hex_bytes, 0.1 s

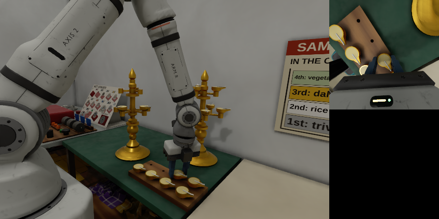R 55 328 551, -7 98 18, 94 1 35, 38. Camera 369, 1 20 98, 100 -3 0

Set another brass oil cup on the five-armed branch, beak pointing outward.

819801787800800800C23
